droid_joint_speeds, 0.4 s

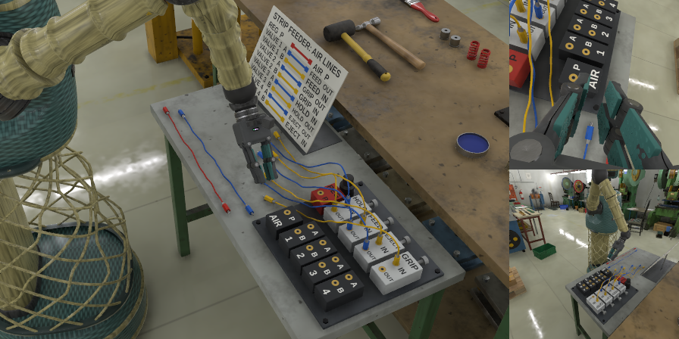R joints 129 14 20 119 -94 -66 -24, 660 -298 888, 18 -66 -73, -95 -31 5, 22. Torso joints 635. Base. Camera 431 -1489 2052, 12 72 -69, 99 -16 0

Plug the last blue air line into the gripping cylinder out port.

[-0.37, -0.57, -0.05, 0.10, -0.17, -0.46, 0.86, 0.80, -0.001, 0.000, 0.000, 0.000]
